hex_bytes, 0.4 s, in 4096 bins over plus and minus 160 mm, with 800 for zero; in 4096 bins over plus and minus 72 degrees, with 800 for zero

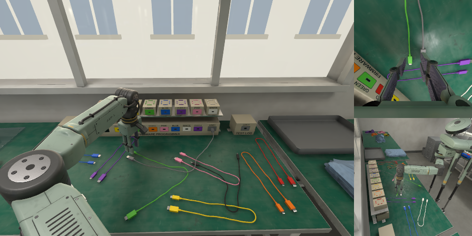R -200 510 560, -6 100 4, -50 0 -86, 35. Base. Camera 568, 0 54 84, 100 0 0

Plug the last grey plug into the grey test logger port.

8F493E7767FB800823AAB800800800
